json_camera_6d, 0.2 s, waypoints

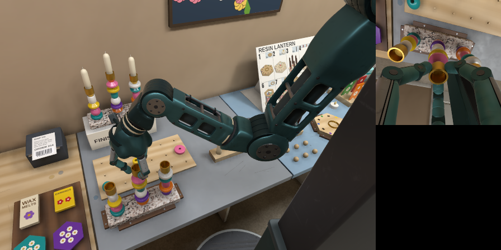R -138 118 651, -2 73 68, 99 -8 12, 24, tips 0 -20 152, 17 10 152, -18 10 153. Base. Camera 730, 3 -73 -68
{"arm": {"position": [-0.138, 0.118, 0.651], "rotation": [-0.146, -0.679, 0.720, 0.989, -0.083, 0.122], "gripper": 0.024, "thumb": [0.000, -0.020, 0.152], "index": [0.017, 0.010, 0.152], "middle": [-0.018, 0.010, 0.153]}, "base": [0.000, 0.000, 0.000]}

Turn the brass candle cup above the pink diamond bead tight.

{"arm": {"position": [-0.140, 0.118, 0.650], "rotation": [-0.206, -0.673, 0.711, 0.978, -0.124, 0.166], "gripper": 0.011, "thumb": [0.000, -0.021, 0.152], "index": [0.018, 0.010, 0.152], "middle": [-0.019, 0.010, 0.153]}, "base": [0.000, 0.000, 0.000]}
